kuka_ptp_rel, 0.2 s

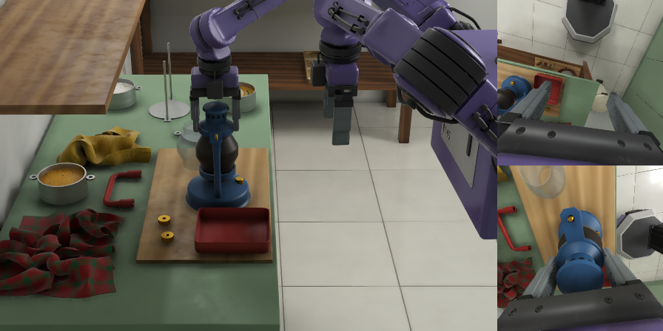R joints 135 41 31 90 -32 -81 -40, 547 -313 192, 0 0 -100, -100 3 0, 73. L joints 135 18 78 108 102 99 -128, 343 -18 332, 0 0 -100, 0 100 0, 94. Torso joints 732. Base. Camera 569 1257 972, -5 -87 -49, -100 6 0

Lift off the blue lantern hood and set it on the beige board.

R: PTP_REL {A1 1.36, A2 -0.12, A3 0.01, A4 -0.17, A5 1.34, A6 -1.64, A7 0.15}
R: GRIP(63.1)
L: PTP_REL {A1 0.03, A2 0.07, A3 0.03, A4 0.10, A5 0.01, A6 -0.01, A7 0.05}
